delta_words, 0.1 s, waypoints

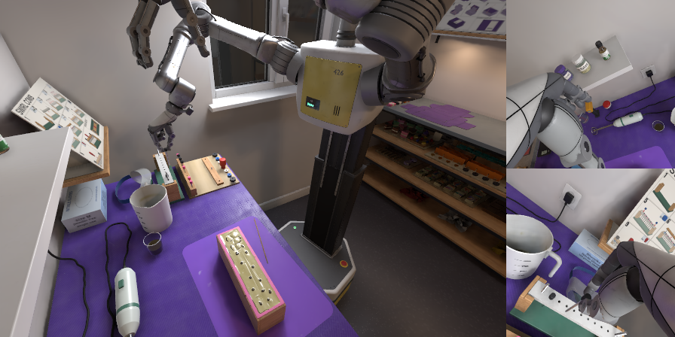R -354 472 809, -3 100 -1, -89 -3 -46, 1, tips 16 38 134, 18 60 136, 7 49 68, -11 46 60. L -150 81 493, 0 100 0, 74 0 67, 104, tips 9 10 133, 25 -112 135, 6 -113 135, -11 -113 131. Base. Camera 687, -1 58 82, 100 1 0

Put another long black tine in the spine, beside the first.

R left 21 down 20 near 4 tipaway 0 close 1t501511497i501489497m500500500r500499501 L near 1 B500500500
